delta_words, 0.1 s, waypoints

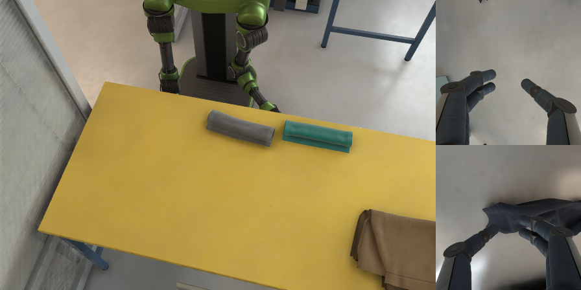R -246 2271 1060, 0 100 0, -86 0 51, 30, tips 0 -24 145, 12 24 146, -12 24 146. L 181 2097 1123, -40 82 -41, 56 57 60, 40, tips 0 29 145, 12 -28 147, -12 -28 147. Base. Camera 2328, -3 88 47, 100 3 0

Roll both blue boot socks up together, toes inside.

R right 3 down 27 near 2 open 3t500497500i500501500m500500500 L right 0 tipaway 0 open 1t500500500i500500500m500500500 B500500500
